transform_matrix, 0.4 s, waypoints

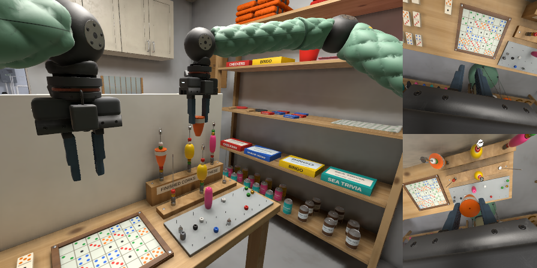R 679 100 302, 0 0 -100, 5 -100 0, 39. L 568 411 256, 0 0 -100, 5 -100 0, 24. Camera 215 438 401, 77 -58 -25, -60 -80 3
right matrix: 0.999 0.052 -0.005 0.679 0.052 -0.999 -0.003 0.100 -0.005 0.003 -1.000 0.302; gripper: 0.039
left matrix: 0.999 0.047 -0.001 0.568 0.047 -0.999 -0.003 0.411 -0.001 0.003 -1.000 0.256; gripper: 0.024

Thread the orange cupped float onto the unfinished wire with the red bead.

right matrix: 0.999 0.052 -0.002 0.701 0.052 -0.999 0.000 0.169 -0.002 0.000 -1.000 0.291; gripper: 0.037
left matrix: 0.999 0.046 -0.001 0.568 0.046 -0.999 -0.003 0.411 -0.001 0.003 -1.000 0.256
